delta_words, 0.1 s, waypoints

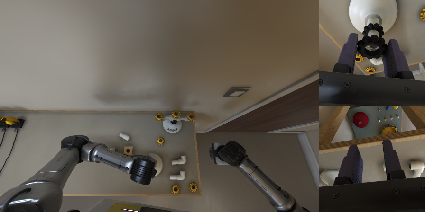R 289 709 8, 0 100 0, 0 0 -100, 33. L -56 669 -50, 0 100 0, 57 0 82, 41. Base. Head 7 69. Camera 821, 0 93 36, 100 0 0

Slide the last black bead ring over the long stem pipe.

R left 1 up 1 tipaway 0 open 1 L right 13 down 4 near 3 cw 2 close 6 B500500499 E497496
